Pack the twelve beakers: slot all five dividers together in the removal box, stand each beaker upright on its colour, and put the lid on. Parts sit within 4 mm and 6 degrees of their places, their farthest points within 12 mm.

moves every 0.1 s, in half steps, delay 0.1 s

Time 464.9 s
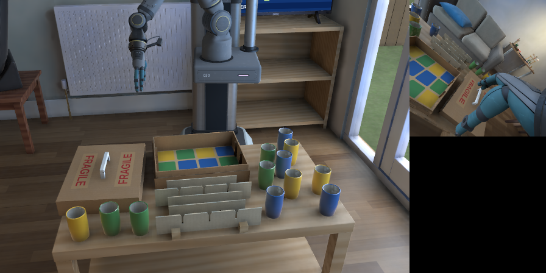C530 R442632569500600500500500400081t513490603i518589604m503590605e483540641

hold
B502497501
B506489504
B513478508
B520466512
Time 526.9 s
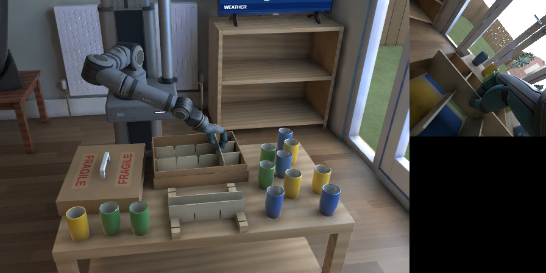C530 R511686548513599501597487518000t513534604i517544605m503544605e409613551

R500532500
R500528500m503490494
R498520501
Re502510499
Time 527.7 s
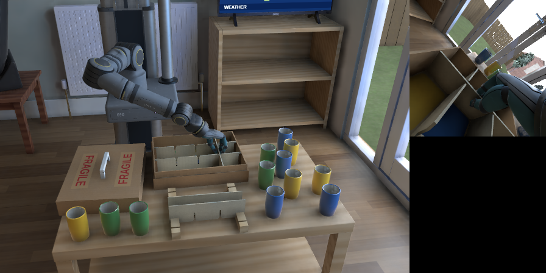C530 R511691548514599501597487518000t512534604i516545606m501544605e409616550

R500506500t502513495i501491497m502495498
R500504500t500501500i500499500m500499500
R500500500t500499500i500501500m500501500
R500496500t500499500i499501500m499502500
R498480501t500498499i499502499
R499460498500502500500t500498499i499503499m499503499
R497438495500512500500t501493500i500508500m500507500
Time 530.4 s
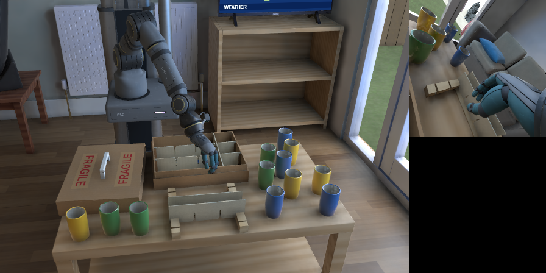C530 R502675495505600494554492416015t513526605i518553605m503553605e446581568

R487508435499546503500
R488514441499544503500
R491522446499540503500
R493534459500536500500
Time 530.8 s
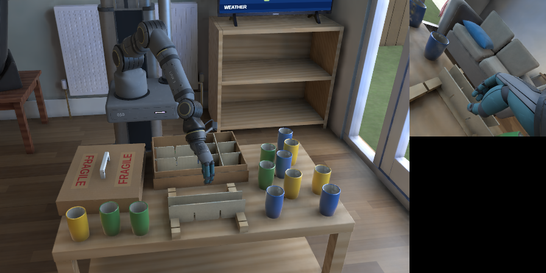C530 R500676486503600493533493406015t513526605i518553605m503553605e454587568

R494542471500530500500
R496532484500520500500
hold
R499504498
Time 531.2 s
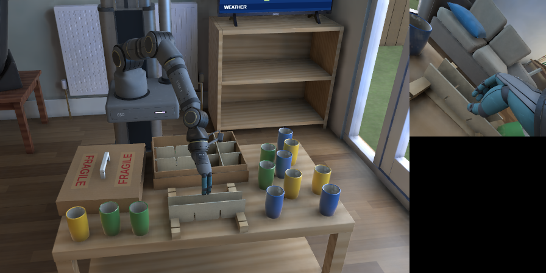C530 R500683480501600493514493401015t513526605i518553605m503553605e460596567

hold
hold
hold
R498516501
R498534501500502500500t500503500i500498500m500497500
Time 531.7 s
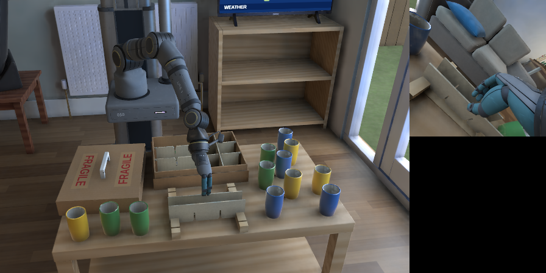C530 R500683480501600493514493401015t513526605i518553605m503553605e461597567

R498544501t500505500i500496500m500495500
R499538498t500505500m500495500
R499524498t500505500i500496500m500495500
Rt500505500i500496500m500495500
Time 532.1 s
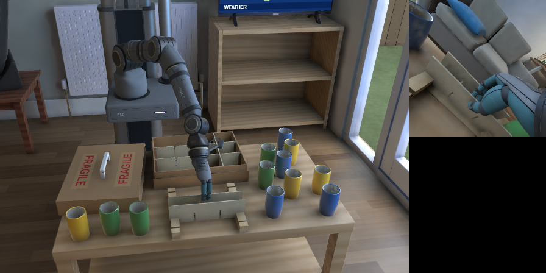C530 R499689480501600493513493401007t513530605i518550605m503549605e463601566

R499502498t500505500i500496500m500495500
Ri500495500m500497500
Rt500500499i500495500m500500499
Rt500505498i500499499m500497498
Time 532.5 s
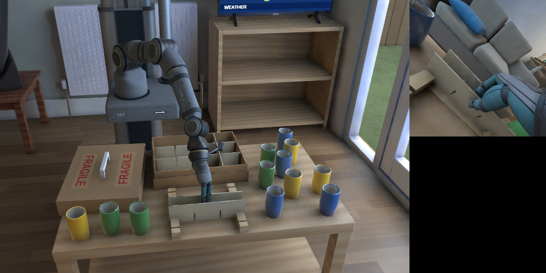C530 R499691479501600493513493401001t513533605i518546606m503546606e463602566

Rt501510497i500497498m500496498
Rt501515495i499495497m500495498
Ri499493497
Rm501494497
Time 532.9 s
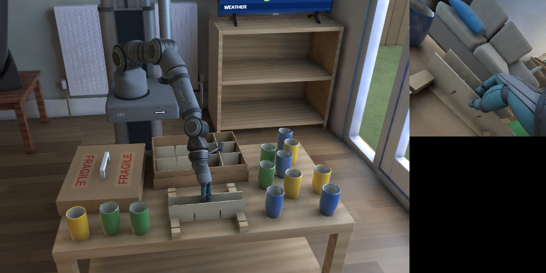C530 R499691479501600493513493401000t513533605i518545605m503545605e463602566

hold
hold
R500488500
R500474500
R500450500500496500500
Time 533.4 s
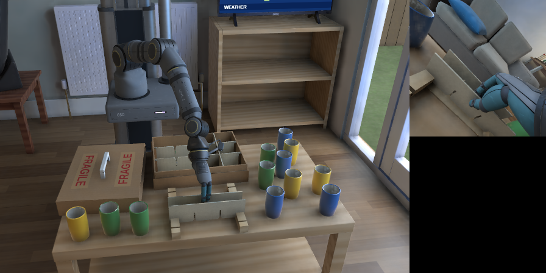C530 R499691479501600493513493401000t512534605i517545605m503545605e463602566

R498426501500492500500
R496402506500486500500
R496388513500482500500
R495406530500480500500
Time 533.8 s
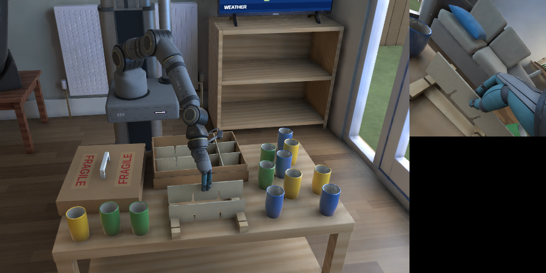C530 R499680479501600493517493402000t512534605i517545605m503545605e459594567

R494434541500476500500
R493464548502470499500
R492478551502462499500
R491488554502456499500
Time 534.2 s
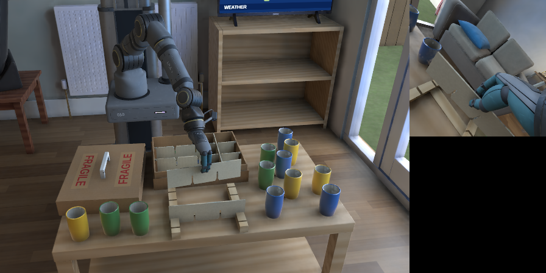C530 R499667486502600493532493406000t512534605i517545605m503545605e452582570

R492492560500454500500
R493494566500454500500
R491496572500454500500
R491498574500454500500
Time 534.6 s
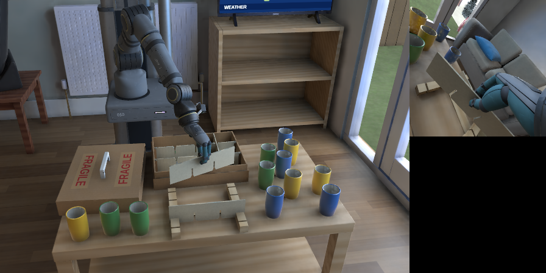C530 R497666497504600494556493417000t513534605i517545605m503545605e442576571

R491500576502452499500
R492500578502452499500
R492500578502452499500
R490498577502454499500
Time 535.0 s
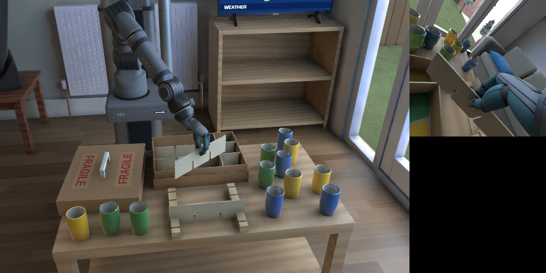C530 R496666509505600495576493436000t513534605i517545605m503545605e428573569

R490498577502454499500
R490500577502454499500e407534484
R491500576502454499500m500495498
R492500573502454499500
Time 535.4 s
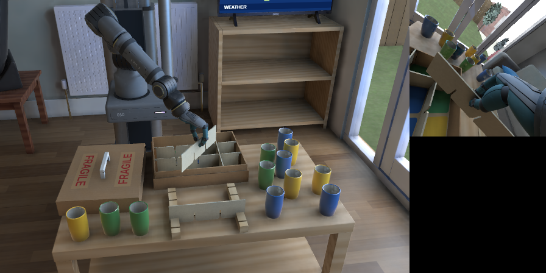C530 R494665523506600496591493458000t513534605i517545605m503545605e413576568

R492500573502454499500
R492502569501454497500
R493504562501454497500
R494506555502456499500
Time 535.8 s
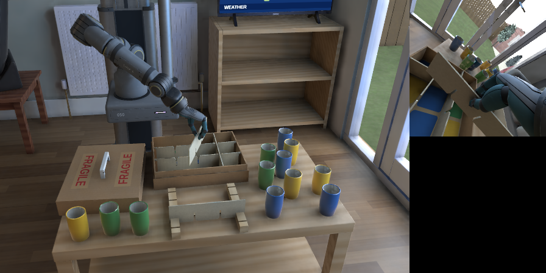C530 R493666535507600498598492484000t512534605i517545605m503545606e401583565

R495510547502458499500
R495520543500462500500
R496530536500466500500
R497526526500478500500
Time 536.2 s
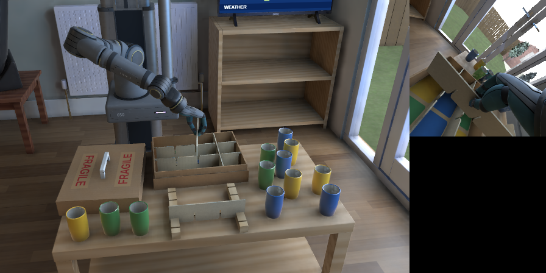C530 R492668543508600500599492508000t512534605i517545605m503545606e394593562

R498514514502488499500
hold
hold
hold
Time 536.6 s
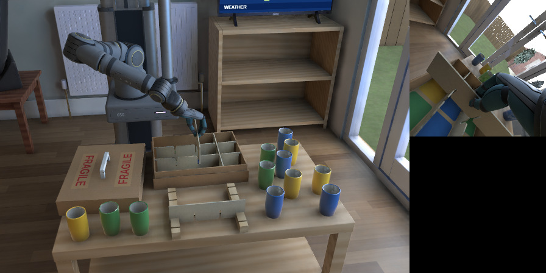C530 R492671546508600501598491515000t512534605i517545605m503545606e393597561

R500500496503498501500
R499502494506494499500
R498502492509492500500
R498504492509492500500
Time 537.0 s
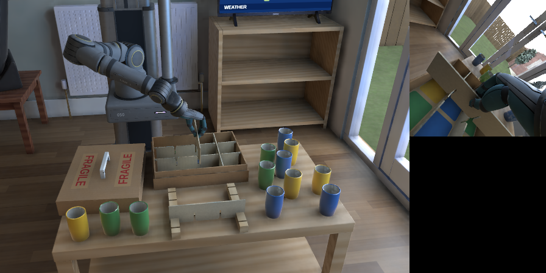C530 R492671545508600503598491517000t512534605i517545605m503545606e393598560

R499516494507494501500
R500528496
R499528494
R500516491497500499500
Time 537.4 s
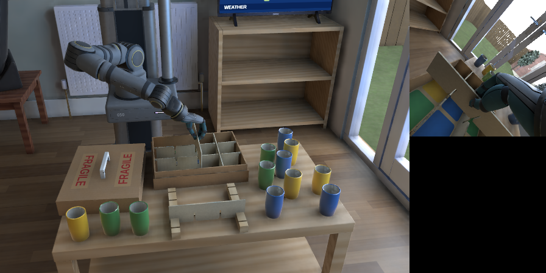C530 R492674544508599508598491520000t512534605i517545605m503545606e394603558

R500508496493500499500
R499506503490500498500
R499510507490500498500
R497510508490500498500
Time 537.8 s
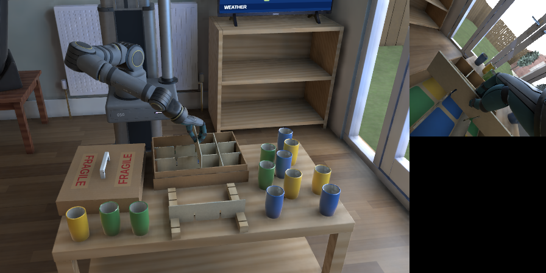C530 R492676544508600504598491520000t513534605i517545605m503545606e394604558

hold
hold
hold
hold
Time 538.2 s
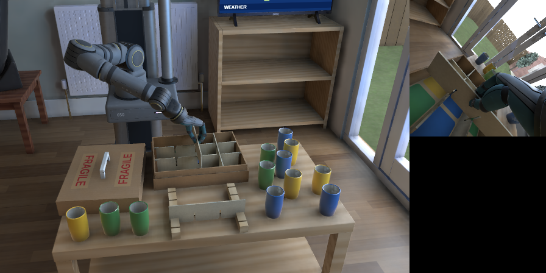C530 R492677544509600500597491520000t513534605i517545605m503545606e394602558

R500516500
R500532500
R500546500
R500546500
R500532500
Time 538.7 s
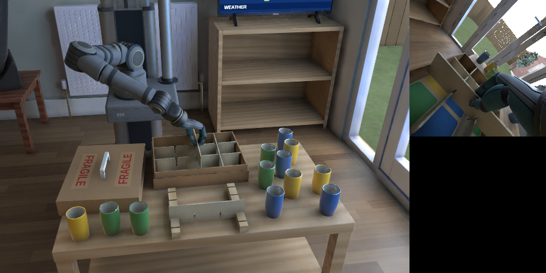C530 R492681544509600500597491520000t513534605i517545605m503545605e394604557

hold
R498504501
hold
hold
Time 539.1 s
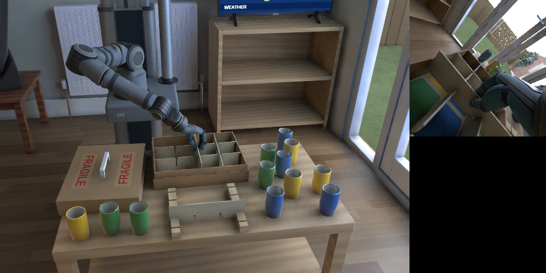C530 R492685544509600500597491520000t512534605i517545605m503545606e395606557

R500510500t501519492i500488495m501493497
R500518500t503526488i499484492m501491496
R500528500t503526487e504520494
R498532501m501491495e504522494
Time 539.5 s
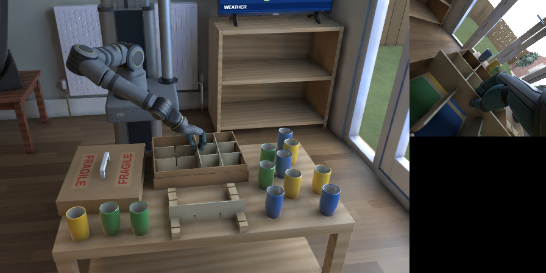C530 R492686544509600500597491520000t513535604i519545605m503545606e396606556

R498532501i497484492e504522494
R500528500e502518495
R500518500
hold
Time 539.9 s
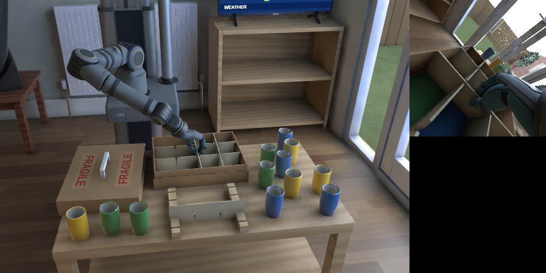C530 R492691544509600500597491520000t513535604i518545605m505545605e396610555

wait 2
Rt501513495i499491497m499495498
R498504501500500500500t500499500i500499500m500499500
R500502500i500501500m500501500
R499496498t500499500i500502500m501502500
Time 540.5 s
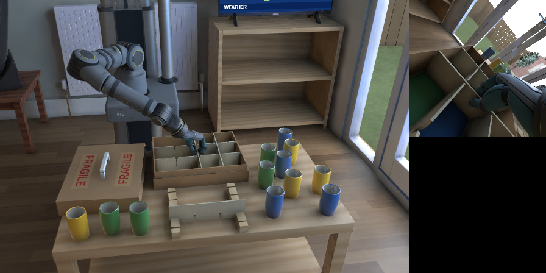C530 R492691545509600500597491521000t513533605i518546605m505545606e396610555

R499478498t500499500i500502500m501503500
R499458498500502500500t500498500i500503500m501503500
R501436493500514500500t500492500i500507500m500506500
R502428486500526500500t500493500i500506500m499505500
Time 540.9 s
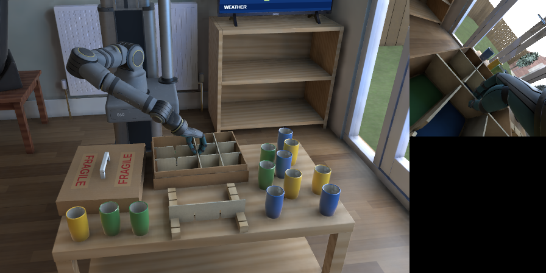C530 R492687544509600500598491520004t513531605i518549605m506548605e395609556

R503434471500536500500t500495500i500503500m498504500
R505450457500540500500
R506468445502542499500
R507480438502544499500
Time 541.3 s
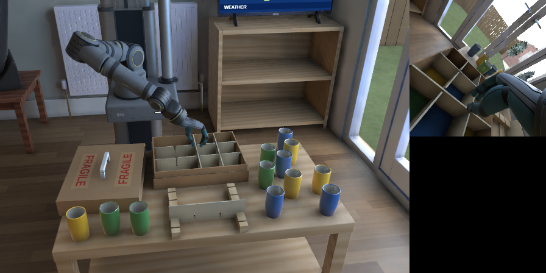C530 R492677539509600498600491500015t513526605i518553605m504553606e397596559

R507488434502544499500
R508492427500546500500
R509494419500546500500
R509496412500546500500
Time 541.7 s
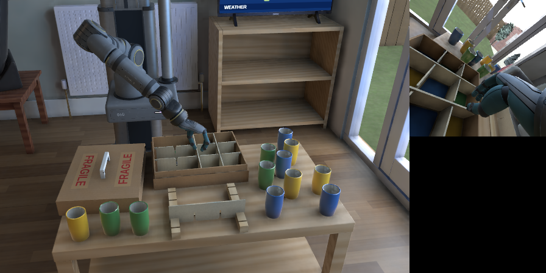C530 R494675528508600497596491474015t513526605i518553605m504553606e404587561

R510496410500546500500
R509498408500546500500
R509498408498546501500
R509498408498546501500
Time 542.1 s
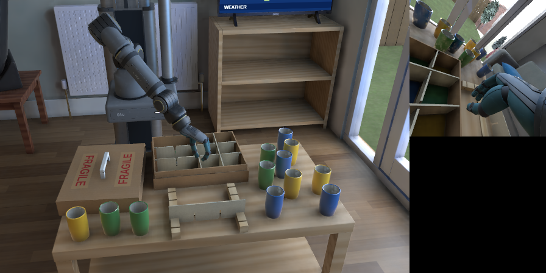C530 R495675515507600496588492453015t513526605i518553605m504553606e417582562

R509498411498546501500
R509496411500546500500
R509498411500546500500
R509498408500546500500
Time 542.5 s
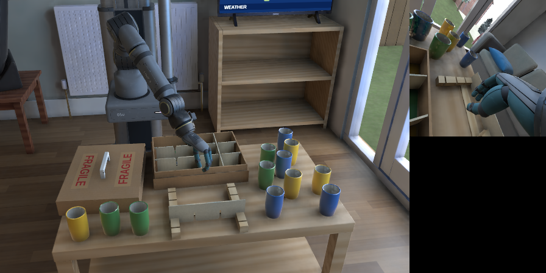C530 R497675500506600494572492431015t513526605i518553605m504553606e431581563

R510500410499546503500
R509502412501548502500
R508506422501548502500
R506510428500546500500
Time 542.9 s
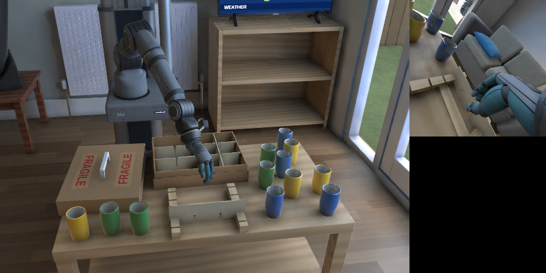C530 R499675483504600494548493413015t513526605i518553605m504553606e444587563

R506518436498544501500
R505526444498540501500
R505538457499536503500
R503546470501530502500
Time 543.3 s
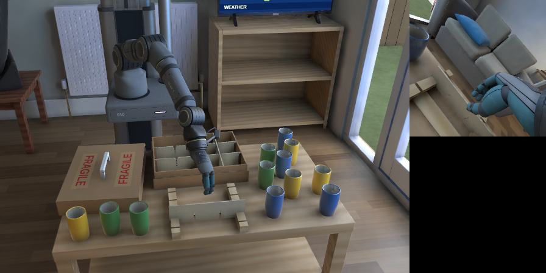C530 R501678472502600493525493403015t513526605i518553605m504553606e455597562

R502538486500520500500
hold
hold
hold
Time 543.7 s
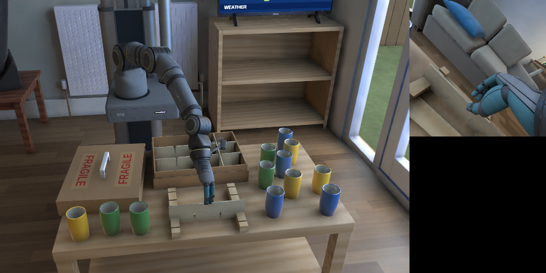C530 R501683469501600493514493401015t513526605i518553605m504553606e459607561

R497500499
hold
hold
R498516501
R498534501500502500500t500504500i500497500m499497500
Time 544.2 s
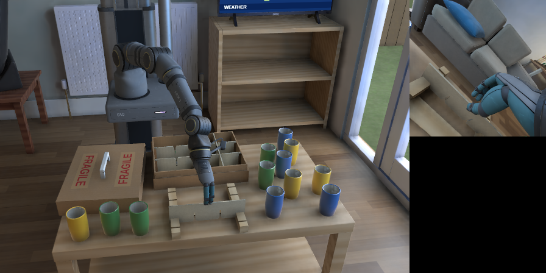C530 R501683469501600493514493401015t513526605i518553605m504553606e459608561

R498544501t500506500i500495500m499495500
R499538498t500506500i500495500m500494500
R499524498t500506500i500495500m500494500
Rt499506500i500494500m500494500
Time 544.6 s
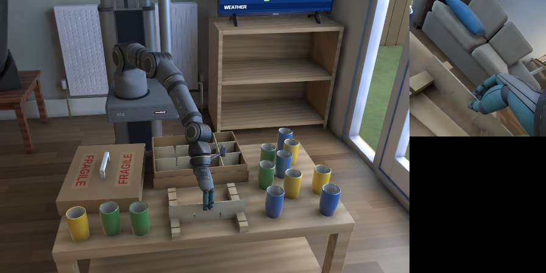C530 R501690469501600493513493401005t513531605i518548605m503548606e460612561

R499502498t499505500i500494500m500494500
R499500498t500504498i499498499m500499499
Rt501509496i499496497m501498497
Rt502514494i499494496m501497497
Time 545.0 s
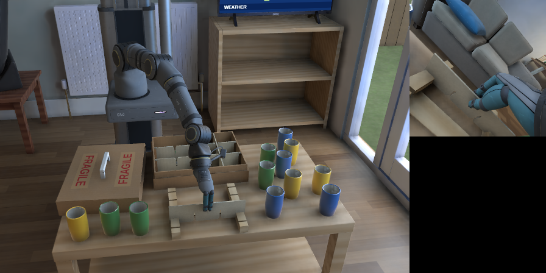C530 R501691469501600493513493401000t513532605i518545606m503545606e459614560

hold
Ri499492496m500495498
Ri499492497
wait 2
R498488501
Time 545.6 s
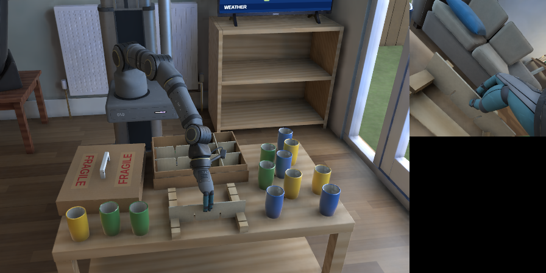C530 R501691469501600493513493401000t513534604i517545605m504546605e459614560

R498474501
R500448500500496500500
R500424500500492500500
R497398504500486500500
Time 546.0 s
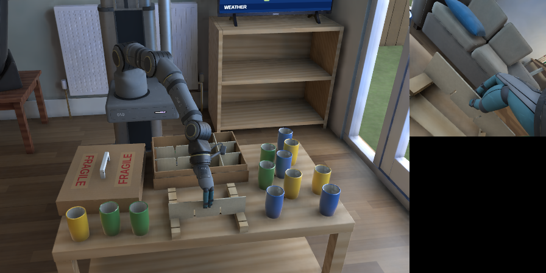C530 R501686469501600493514493401000t513534604i517545605m504546605e459611561

R494386510500482500500
R488398526500480500500e458404515
R482426540500476500500e455408518
R478456554502470499500
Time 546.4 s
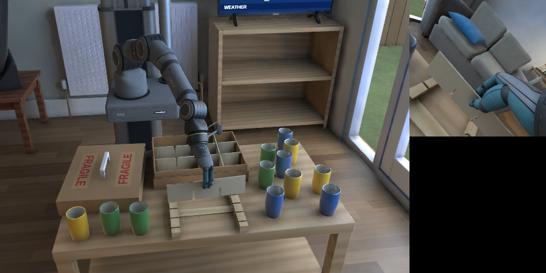C530 R500669471502600493524492403000t513534604i517545605m504545605e455597562

R476474559502462499500
R474486565502456499500
R473490570500454500500
R470494578500454500500
